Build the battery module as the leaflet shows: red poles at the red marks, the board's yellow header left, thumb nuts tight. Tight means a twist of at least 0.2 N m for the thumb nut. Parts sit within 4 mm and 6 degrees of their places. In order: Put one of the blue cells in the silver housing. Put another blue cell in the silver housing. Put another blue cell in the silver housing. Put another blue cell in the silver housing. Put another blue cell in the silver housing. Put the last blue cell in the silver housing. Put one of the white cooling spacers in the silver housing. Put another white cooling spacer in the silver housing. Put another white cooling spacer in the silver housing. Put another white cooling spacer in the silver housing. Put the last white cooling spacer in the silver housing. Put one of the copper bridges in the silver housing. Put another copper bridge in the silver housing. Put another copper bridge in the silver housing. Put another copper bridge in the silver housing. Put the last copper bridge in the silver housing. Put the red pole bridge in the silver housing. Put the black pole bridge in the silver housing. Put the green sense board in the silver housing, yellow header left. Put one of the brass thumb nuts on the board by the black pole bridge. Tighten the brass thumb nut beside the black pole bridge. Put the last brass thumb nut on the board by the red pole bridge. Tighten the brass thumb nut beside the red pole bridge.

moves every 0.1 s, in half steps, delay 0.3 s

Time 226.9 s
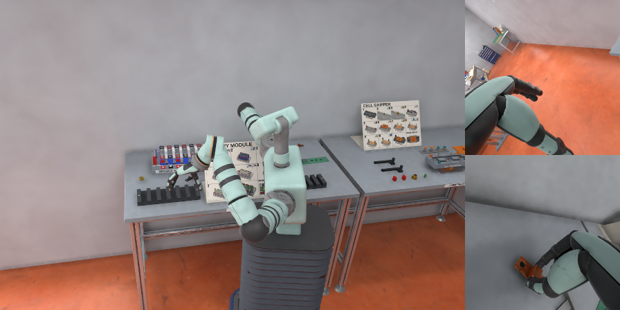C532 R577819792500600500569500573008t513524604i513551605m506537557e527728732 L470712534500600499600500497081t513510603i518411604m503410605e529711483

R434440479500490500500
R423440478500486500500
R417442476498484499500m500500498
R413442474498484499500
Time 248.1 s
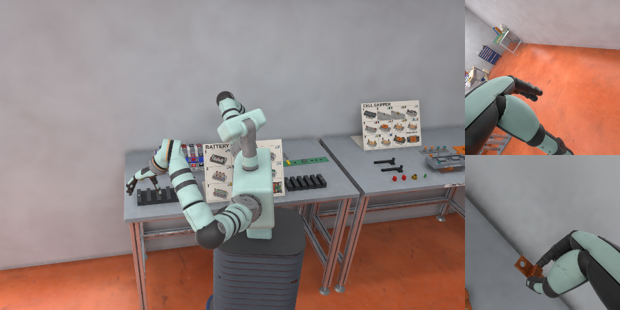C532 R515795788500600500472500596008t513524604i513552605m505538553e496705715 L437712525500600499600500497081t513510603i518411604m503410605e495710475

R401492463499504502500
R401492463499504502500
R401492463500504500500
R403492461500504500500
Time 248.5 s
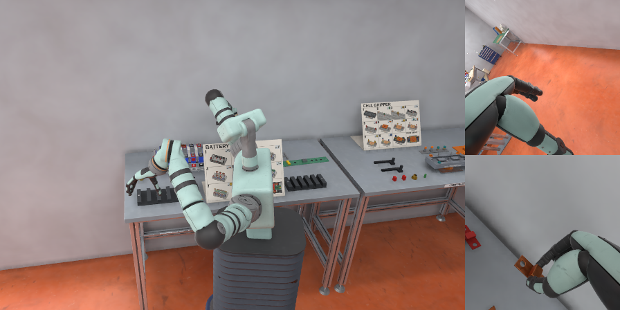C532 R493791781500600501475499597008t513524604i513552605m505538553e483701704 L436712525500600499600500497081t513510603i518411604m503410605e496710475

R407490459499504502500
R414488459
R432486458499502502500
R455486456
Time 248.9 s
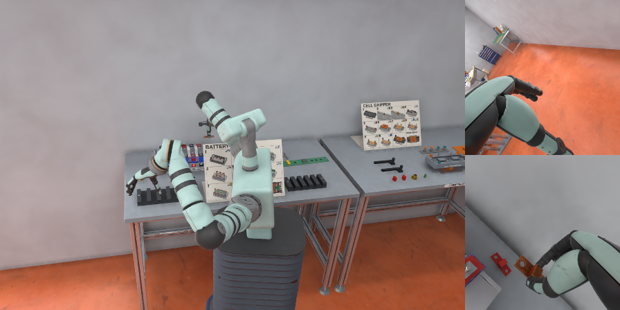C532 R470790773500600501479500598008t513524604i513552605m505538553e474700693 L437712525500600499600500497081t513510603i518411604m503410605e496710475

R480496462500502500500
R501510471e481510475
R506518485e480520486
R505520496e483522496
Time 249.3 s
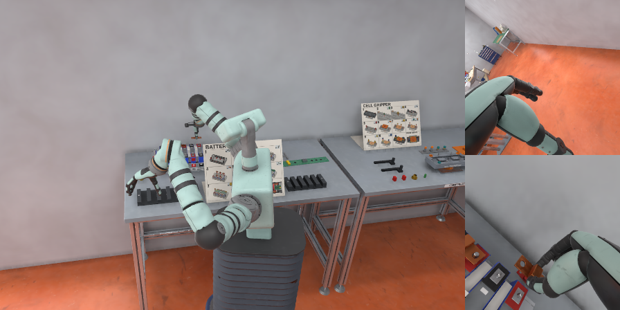C532 R456788764500600500480500598008t513524604i513552605m505538553e468700683 L436712525500600500600500497081t513510603i518411604m503410605e496710475

R504512501
hold
R503498500
hold
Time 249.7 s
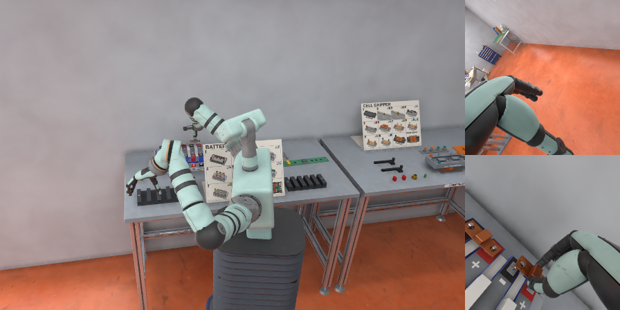C532 R457792761500600500481500598008t513524604i513552605m505538553e464703681 L437712525500600500600500497081t513510603i518411604m503410605e496710475

R504498498
R501504498502502501500
R501508498
R501510498503500500500
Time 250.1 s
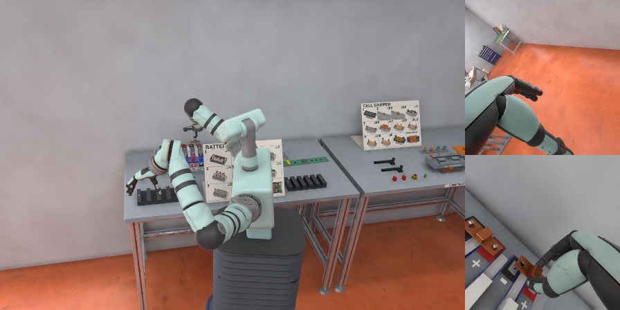C532 R457792761500600500481500598008t513524604i513552605m505538553e464703681 L437712525500600500600500497081t513510603i518411604m503410605e496710475

R501508498
R503508500
R503508500
R503506500
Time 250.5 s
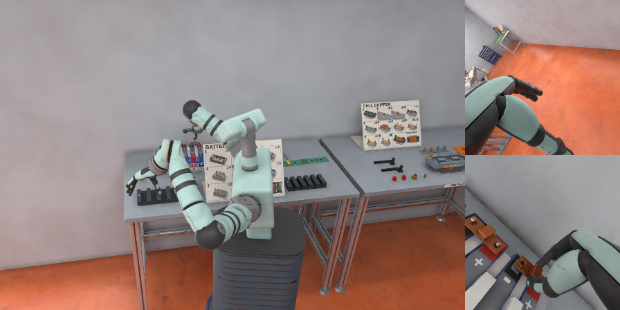C532 R456795761500600502481498598008t513524604i513552605m505538553e462706680 L436712525500600500600500497081t513510603i518411604m503410605e496710475

R503506500
hold
hold
hold
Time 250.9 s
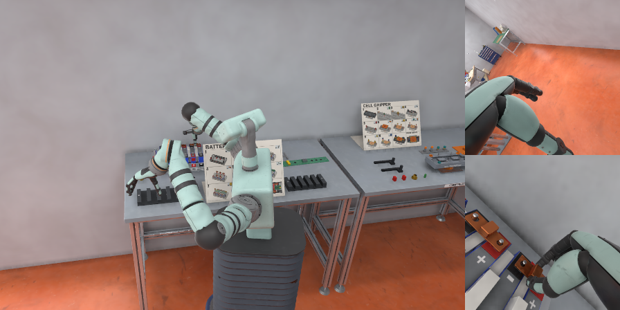C532 R457797761500600502481498598008t513524604i513552605m505538553e461709681 L437712525500600500600500497081t513510603i518411604m503410605e496710475

Rt501505499i501495499
Rt499500500i500499500
Rt500499500i500501500
Rt500498500i500501500
Rt500498500i500502500
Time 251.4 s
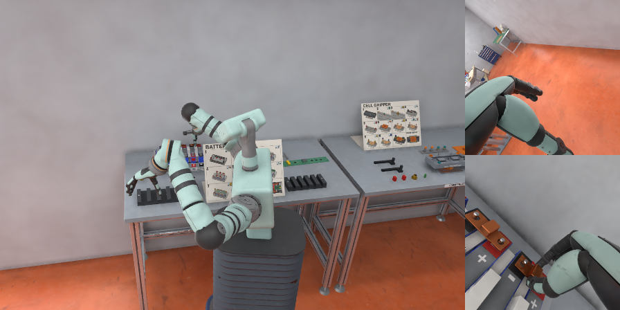C532 R456797761500600502481498598008t513524604i513552605m505538553e461709681 L437712525500600500600500497081t513510603i518411604m503410605e496710475

Rt500497500i500503500
Rt500496500i500506500m500499504
Rm500500505
Rm500500506
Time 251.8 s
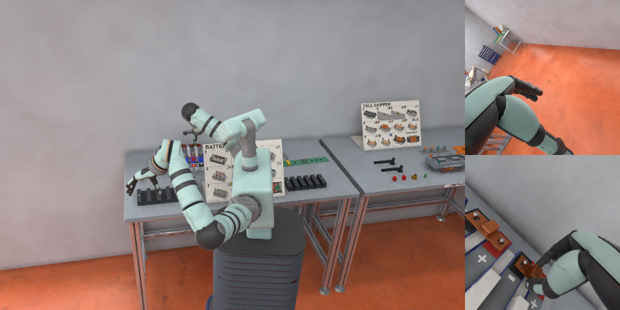C532 R456797761500600502481498598012t512522604i513555605m505538553e461709681 L437712525500600500600500497081t513510603i518411604m503410605e496710475

Rm500500505
R503486500m500500504
R504464501500502500500m500500502
R521460515500506500500m500500502e515476503
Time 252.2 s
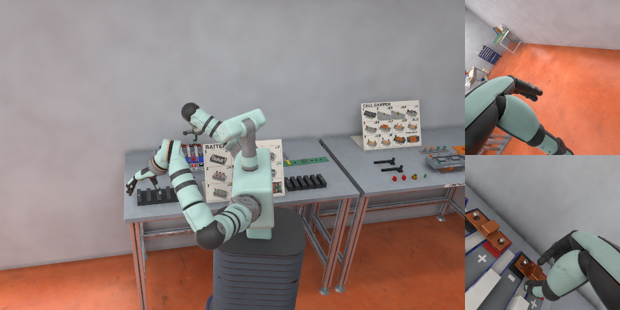C532 R456797761500600502481498598018t512518604i513560605m505537559e461709681 L437712525500600500600500497081t513510603i518411604m503410605e496710475

R549474539500514500500e511498522
R568496557500524500500
R574516566500530500500m500500501
R579526565500532500500
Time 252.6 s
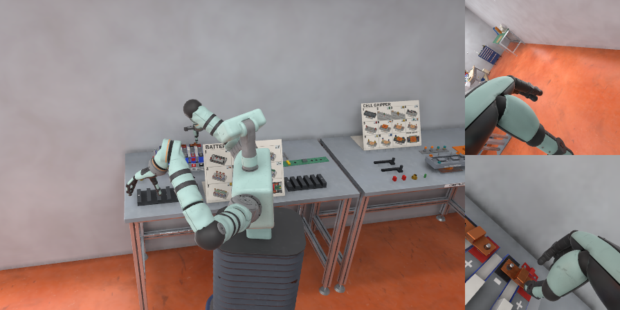C532 R461791765500600502487498599018t512518604i513560605m505537561e464705683 L437712525500600500600500497081t513510603i518411604m503410605e496711475

R585530557500536500500
R591530541500540500500
R596530520500542500500
R599530498500542500500e506530526
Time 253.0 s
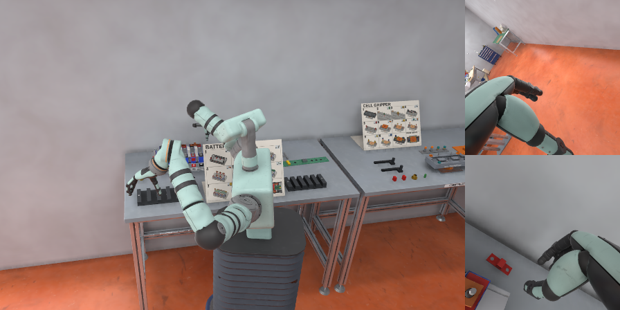C532 R479796778500600501512499599018t512518604i513560605m505537562e466713695 L437712525500600500600500497081t513510603i518411604m503410605e496711475

R598528478501542498500
R593526460501542498500
R590524448500542500500
R588522444500538500500
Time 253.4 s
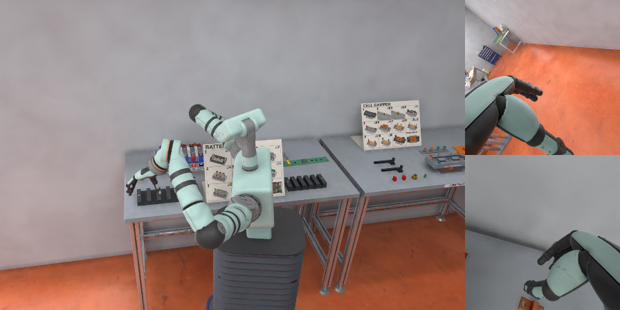C532 R500804779500600500544500590018t512518604i513560605m505537562e468720701 L437712525500600500600500497081t513510603i518411604m503410605e496710475

R586522443500534500500e512496514
R579520446498530499500e518500520
R570518452498524499500e508508513
R559514461500516500500
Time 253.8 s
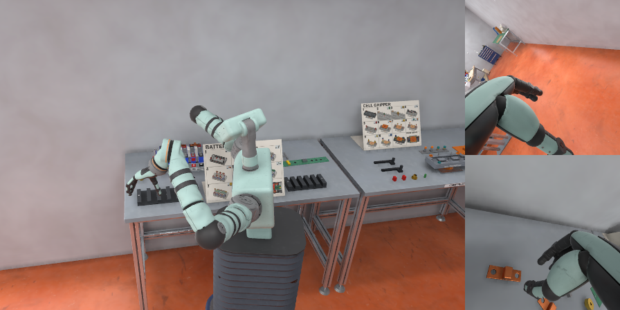C532 R519809767500600501568499573018t512518604i513560605m505537562e469721703 L436712525500600500600500497081t513510603i518411604m503410605e496710475

R547512467500512500500
R530506477498508499500
hold
R507498497
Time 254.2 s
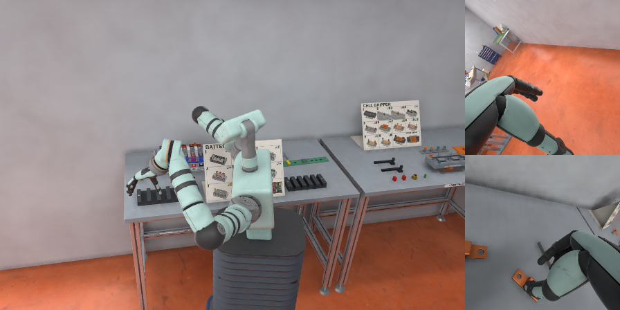C532 R532813759500600501578499563018t512518604i513560605m505537562e470726706 L437712525500600500600500497081t513510603i518411604m503410605e495711475

hold
hold
R501508498
R501520498
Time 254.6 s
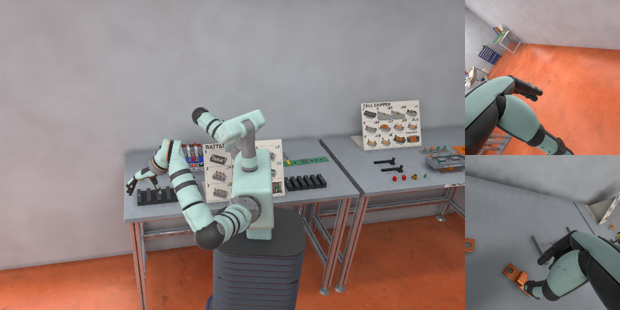C532 R534814757501600500579499562018t512518604i513560605m505537562e470726706 L437712525500600500600500497081t513510603i518411604m503410605e495711475

R501524498
R501526498499500502500
R500524500
R503518500
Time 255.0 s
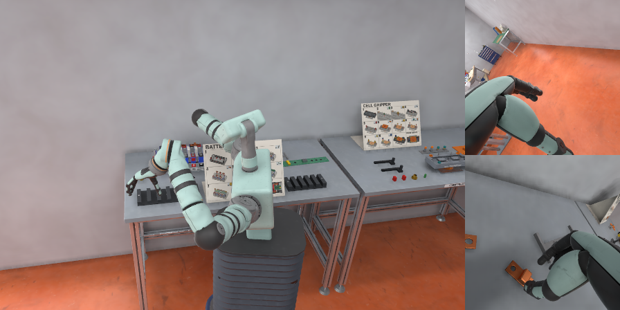C532 R534818757501600500579499562018t512518604i513560605m505537562e470730707 L437712525500600500600500497081t513510603i518411604m503410605e495711475

R503510500
R501502498
hold
hold
